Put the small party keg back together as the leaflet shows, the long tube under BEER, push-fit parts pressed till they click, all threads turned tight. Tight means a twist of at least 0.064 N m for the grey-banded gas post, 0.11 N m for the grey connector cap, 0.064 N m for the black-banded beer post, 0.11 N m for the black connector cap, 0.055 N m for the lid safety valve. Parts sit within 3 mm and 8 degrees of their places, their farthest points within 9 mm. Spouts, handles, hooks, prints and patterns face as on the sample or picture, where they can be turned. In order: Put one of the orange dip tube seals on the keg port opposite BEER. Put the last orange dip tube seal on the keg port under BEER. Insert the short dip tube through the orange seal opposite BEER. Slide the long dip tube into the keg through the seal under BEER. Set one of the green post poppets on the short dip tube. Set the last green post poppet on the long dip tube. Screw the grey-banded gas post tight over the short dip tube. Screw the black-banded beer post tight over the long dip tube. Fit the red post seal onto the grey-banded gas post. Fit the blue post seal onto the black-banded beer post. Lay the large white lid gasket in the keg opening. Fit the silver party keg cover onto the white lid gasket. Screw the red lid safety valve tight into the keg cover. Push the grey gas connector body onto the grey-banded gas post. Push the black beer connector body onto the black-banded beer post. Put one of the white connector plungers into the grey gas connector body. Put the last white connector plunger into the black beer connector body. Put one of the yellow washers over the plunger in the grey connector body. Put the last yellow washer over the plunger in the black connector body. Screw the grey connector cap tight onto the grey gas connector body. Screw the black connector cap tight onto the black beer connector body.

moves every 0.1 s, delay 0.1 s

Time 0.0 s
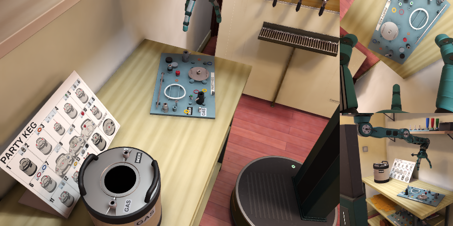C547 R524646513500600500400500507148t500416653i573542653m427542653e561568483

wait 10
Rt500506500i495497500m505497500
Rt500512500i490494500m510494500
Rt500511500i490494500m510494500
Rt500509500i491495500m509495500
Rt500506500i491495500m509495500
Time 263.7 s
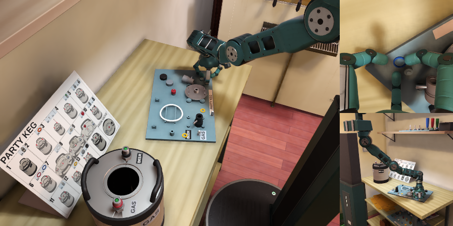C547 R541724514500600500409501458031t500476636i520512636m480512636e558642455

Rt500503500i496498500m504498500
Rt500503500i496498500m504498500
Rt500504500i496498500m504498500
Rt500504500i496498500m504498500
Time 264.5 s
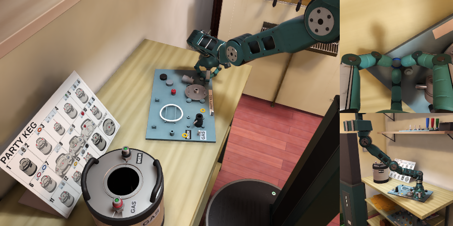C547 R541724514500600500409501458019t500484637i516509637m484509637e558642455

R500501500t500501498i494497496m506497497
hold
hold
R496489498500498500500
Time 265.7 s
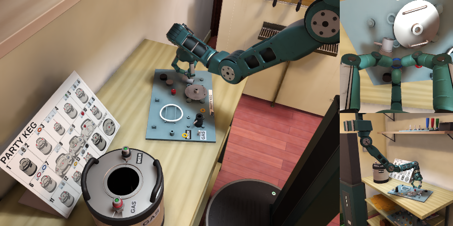C547 R512703497500600501441501420018t500484636i515509637m485509637e551649439

R453478460500475500500
R456478457500474500500
R458478455499474500500
R460478452499474500500
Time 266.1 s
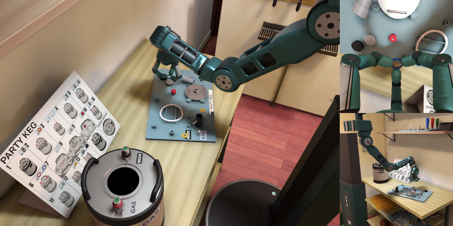C547 R494694479501600501473501404018t500484636i515509637m485509637e545649430

R463478451499475501500
R466478449499475500500
R468477448500475500500
R470477445500475500500
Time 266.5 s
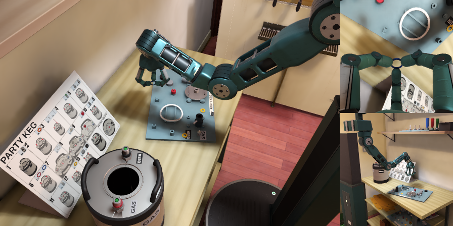C547 R480685458501600501509501400018t500484636i515509637m485509637e540648421

R473478444499475500500
R477478443499475500500
R480478442499474500500
R483477441499474500500
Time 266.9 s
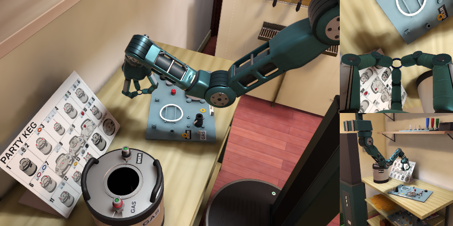C547 R470676435501600501544500410018t500484636i515509637m485509637e536647411

R485477441499475500500
R488477440499475500500m506497496
R491478439499475500500
R494478438499475500500
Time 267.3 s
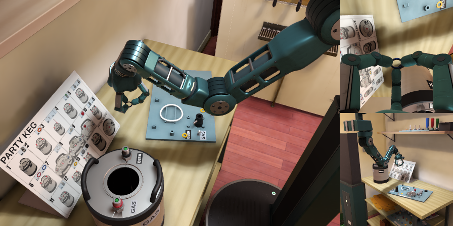C547 R465666410501600501573500431018t500483636i516509637m485509637e533645400

R498477438499475500500
R501477438499475500500
R504477439499476500500
R506479443499477500500
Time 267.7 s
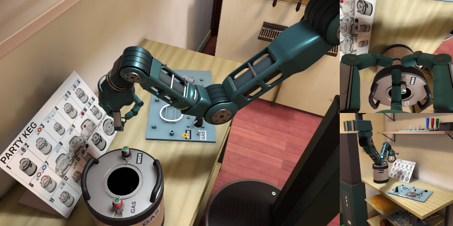C547 R466657384501600501592500461018t500483636i516509637m485509637e531641389

R507482449499479500500
R507491461500484500500
R506499473500489500500
R503502486499494500500
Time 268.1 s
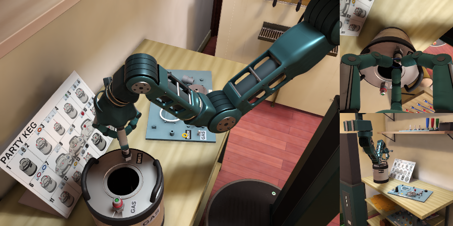C547 R469653367500600501599500484018t500483636i516509637m485509637e532639381

hold
hold
hold
R502508502i494496497m508497495
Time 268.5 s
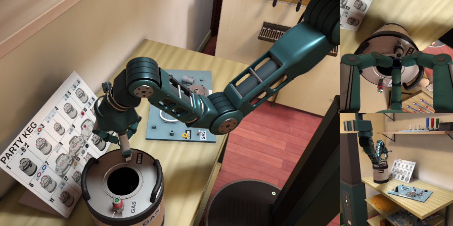C547 R469653366500600500599500486018t500483636i516509637m485509637e532639381

R504517502t500505498i491494495m510495493
R504522502i491494494m511495493
R502520501t500506496i491494493m510496493
R500517501i491494493m510496493
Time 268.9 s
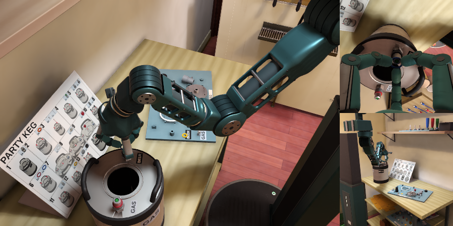C547 R470660367500600500599500486018t500483637i515509637m485509636e536644383

R500513500i491494493m510496494
R499511501500500500500i491494494m510496495
hold
hold
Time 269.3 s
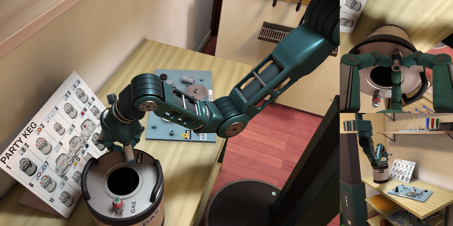C547 R470663367500600500599500486018t500483636i515509637m485509636e537645383

hold
R500503501
R499507501
R500509501
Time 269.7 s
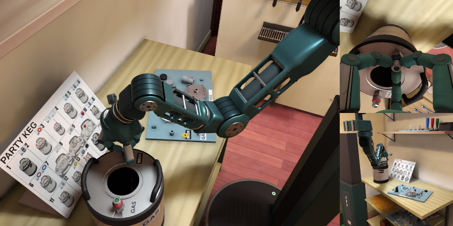C547 R470664367499600500599500486018t500483636i515509636m485509636e537645383

R500512500
R500515500t500502499i495496497m506497496
R500517500i495497498m505497498
R500519500
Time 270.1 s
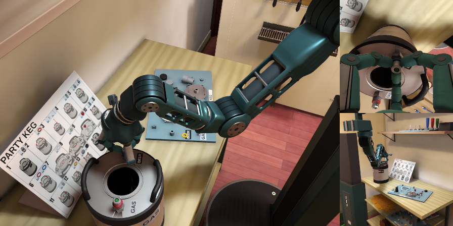C547 R470665367498600500599502486019t500483634i516509635m484509635e538646383

R500521501
R500521501
hold
R495503499500500499500
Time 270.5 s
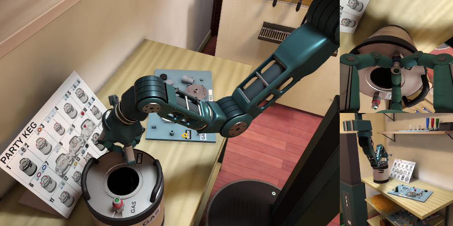C547 R470665367497600499599503486019t500483634i516509634m484509634e538646384

hold
hold
Rm506497498
hold
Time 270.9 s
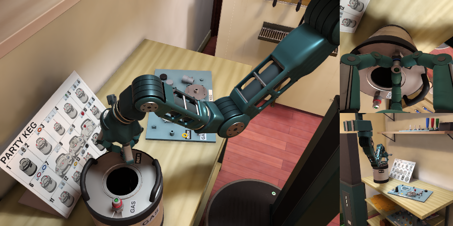C547 R469664367497600499599502486019t500483635i516509636m484509636e538646383

R499504500
R499503500
R500502500
hold
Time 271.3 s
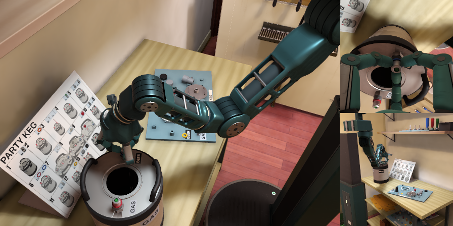C547 R469664367498600499599502486018t500483636i515509636m484509636e538646384

R500501500
R500500500
R500499500
Ri495497497m506497497
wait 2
R500499500t500501499i497498498m503498498
Rt500500499i499500500m501500500
Rt500499500i501501500m499500500
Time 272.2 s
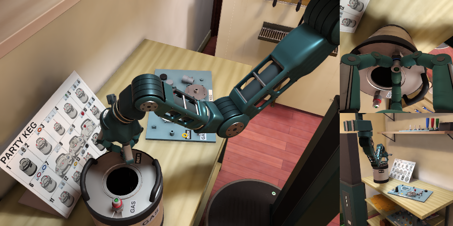C547 R469664367498600499599502486019t500483636i515509637m484509637e538646384

Rt500498500i502501500m498501500
Rt500497501i503502500m497502500
Rt500493501i506503500m494503500
hold
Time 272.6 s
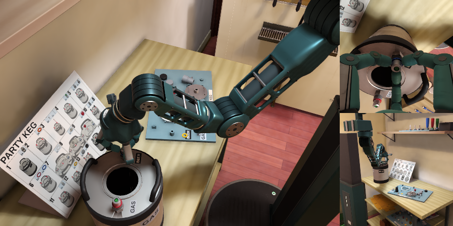C547 R469664367498600499599502486026t500479636i518511637m481511637e538646383

Rt500495500
hold
hold
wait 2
R500494500
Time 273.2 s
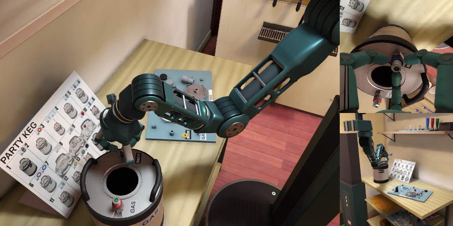C547 R469664367498600499599502486034t500475636i522513637m478513637e538646383

R500483500
R500473500
R500469500
R500475500
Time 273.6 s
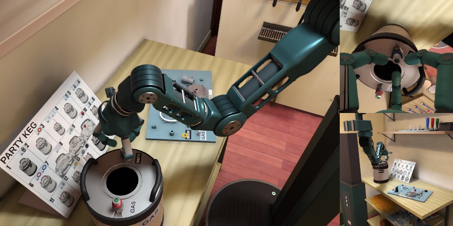C547 R469655367498600499599502486034t500475636i522513637m478513637e534642382

R500486500
hold
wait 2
Rt500498502i502501502m498501502
Rt500486511i513507511m487507511
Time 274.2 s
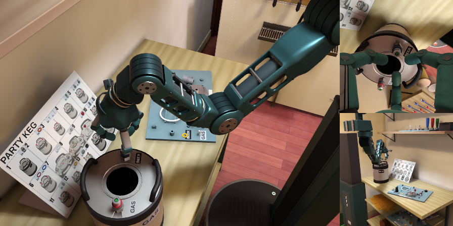C547 R469651367498600499599502486035t500474637i522513637m478513637e532640381

Rt500466517i531518517m469518517
Rt500453513i541524513m459524513
Rt500459504i536521504m464521504
Rt500475498i522513498m478513498
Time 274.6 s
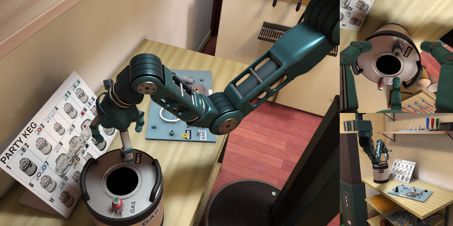C547 R469651367498600499599502486129t500427654i563536654m437536655e532640381

Rt500489498i510506498
hold
Rt500499500
hold
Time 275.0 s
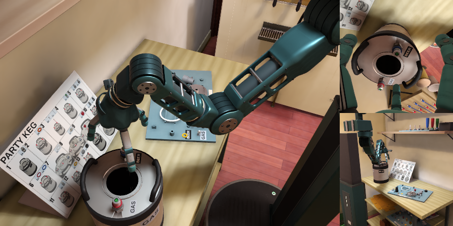C547 R469651367498600499599502486148t500415652i573542652m428542652e532640381

R500497504500502500500t500511500i495497500m505497500
R499491511500505500500t500514500i490494500m510494500
R499491524500511500500t500511500i490494500m510494500
R499497540500517500500t500507500i491495500m510494500
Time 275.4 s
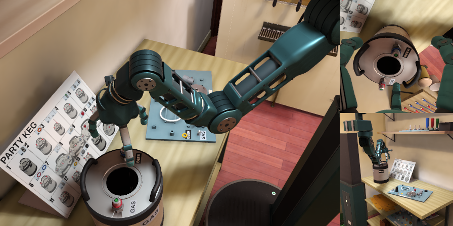C547 R469649371498600499598502479129t500429652i564537653m437536653e531639383

R502506552500522500500t500505500i490494500m510494500
R504512559500525500500t500504500i490494500m510494500
R507519559500526499500t500505500i490494500m510494500
R508527556500526499500t500507500i490494500m510494500
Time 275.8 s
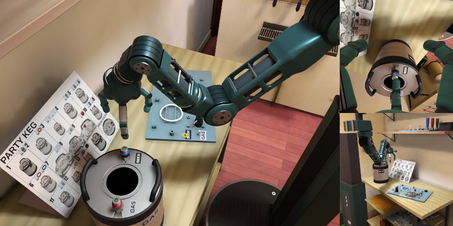C547 R470653394498600499585501447106t500435653i552530653m449530653e532643393

R510533551501524499500t500508500i490494500m510494500
R513536549501524500500t500508500i490494500m510494500
R515537548501523500500t500508500i490494500m510494500
R517538548500523500500t500509500i490494500m510494500
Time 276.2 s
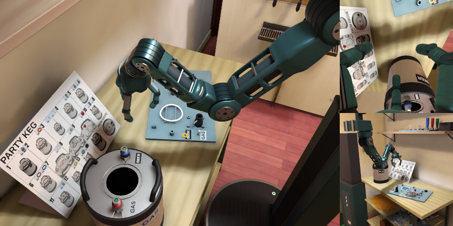C547 R475667415499600500562501422081t500445653i540523653m461523653e539650402

R519538547500524500500t500509500i489494500m510494500
R521538546500524500500t500511500i495497500m505497500
R523538544501524499500t500512500i495497500m504497500
R525537543501525499500t500512500
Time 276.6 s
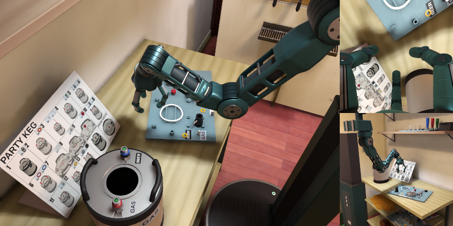C547 R483683434499600500533500405059t500458653i531518653m469518653e547655409

R527537542501525500500t500502500i494497499m505497499
R530537541500525500500t500504498i491495497m509495497
R530537538500524500500t500501500i499500500m501500500
R528535533500522500500t500506499i497498499m503498499
